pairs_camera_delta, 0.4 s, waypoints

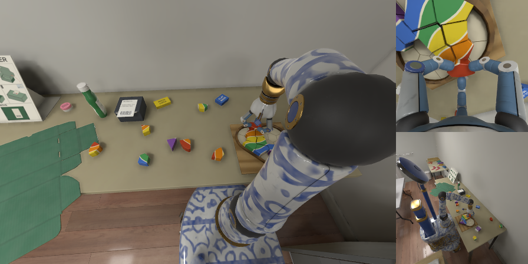R 243 -25 626, 0 59 80, -51 -69 51, 31, tips 0 -25 133, 20 11 132, -20 11 132. Base. Camera 535, 0 -59 -81

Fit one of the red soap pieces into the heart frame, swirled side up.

position x=+1 y=+4 z=+8 grip=-15 thumb thumb_x=+0 thumb_y=+3 thumb_z=-2 index index_x=-3 index_y=-2 index_z=-2 middle middle_x=+4 middle_y=-2 middle_z=-2 | base forward=+0 left=+0 turn_left=+0.0
